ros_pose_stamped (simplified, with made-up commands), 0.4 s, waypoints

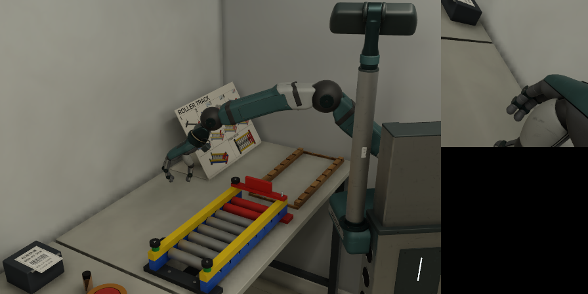R 180 693 154, 0 0 -100, 19 98 0, 40, tips 15 19 124, 24 75 125, 7 75 126. Base. Camera -1360 624 955, 91 -4 -41, -6 -100 -2
pose: {position: {x: 0.1803, y: 0.6926, z: 0.1536}, orientation: {x: 0.096, y: 0.995, z: 0.000, w: 0.001}}
gripper: {position: 0.0404}
thumb: {thumb_x: 0.0150, thumb_y: 0.0193, thumb_z: 0.1243}
index: {index_x: 0.0237, index_y: 0.0745, index_z: 0.1251}
middle: {middle_x: 0.0065, middle_y: 0.0748, middle_z: 0.1255}
base: {forward: 0.0000, left: 0.0000, turn_left: 0.000}

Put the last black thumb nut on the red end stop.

pose: {position: {x: 0.1804, y: 0.6932, z: 0.1537}, orientation: {x: 0.097, y: 0.995, z: -0.001, w: 0.003}}
gripper: {position: 0.0407}
thumb: {thumb_x: 0.0145, thumb_y: 0.0184, thumb_z: 0.1245}
index: {index_x: 0.0236, index_y: 0.0743, index_z: 0.1250}
middle: {middle_x: 0.0062, middle_y: 0.0747, middle_z: 0.1260}
base: {forward: 0.0342, left: 0.0035, turn_left: 0.209}
